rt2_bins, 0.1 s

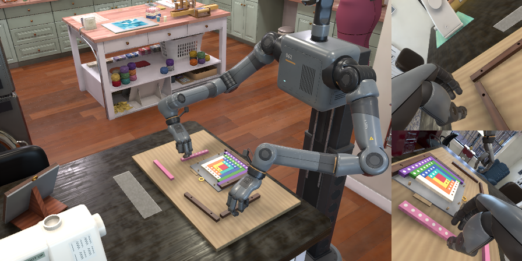R 548 -210 58, 0 3 -100, -1 100 3, 23, tips 16 27 124, 25 67 124, 6 67 124, -13 40 67. L 550 217 76, 0 0 -100, -98 -20 0, 24, tips 17 -27 123, 25 -67 125, 6 -67 125, -13 -40 67. Base. Camera 1130 1016 997, -40 -76 -52, -88 48 -2

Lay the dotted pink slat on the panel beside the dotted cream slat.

0 128 128 126 128 128 128 194 128 128 128 128 128 128 128 128 128 128 128 128 128 128 128 128 128 128 191 128 128 128 128 128 128 128 128 128 128 128 128 128 128 128
